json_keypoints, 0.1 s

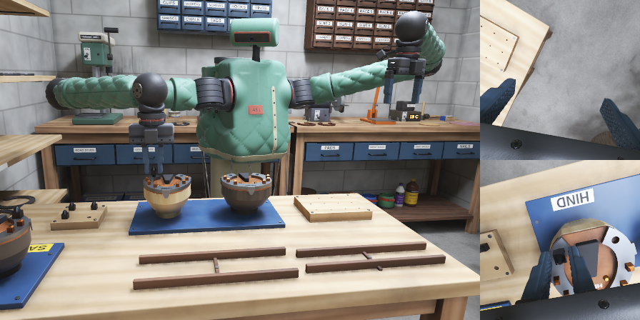R 578 -579 951, 0 1 -100, 27 96 1, 23. L 734 147 1141, 0 0 -100, 0 100 0, 110. Base. Camera 1479 -758 1198, -87 42 -24, 43 90 2
{"right": {"points": [577.3, -579.9, 1070.5, 571.7, -599.9, 950.4, 583.4, -558.6, 950.7]}, "left": {"points": [734.6, 146.8, 1260.9, 734.3, 212.1, 1141.1, 734.4, 82.1, 1140.7]}, "base": [0.0, 0.0, 0.000]}

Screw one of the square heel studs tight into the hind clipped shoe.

{"right": {"points": [577.6, -578.7, 1071.7, 563.0, -598.2, 951.7, 591.1, -559.3, 951.6]}, "left": {"points": [734.3, 147.0, 1261.1, 734.1, 212.3, 1141.2, 734.1, 82.3, 1140.9]}}
